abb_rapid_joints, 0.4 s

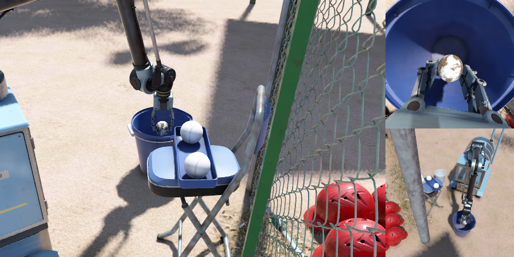R joints -12 78 164 0 90 -48, 946 149 235, -1 1 -100, 87 -50 -1, 62. Camera 276 -949 1021, 52 67 -53, 81 -58 6
MoveAbsJ [-11.9,78.0,163.7,0.4,89.5,-48.2], vmax, fine, tool0;
g_MoveTo 62.4;

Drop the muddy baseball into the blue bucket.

MoveAbsJ [-11.9,77.9,163.6,0.4,89.6,-48.2], vmax, fine, tool0;
g_MoveTo 101.8;
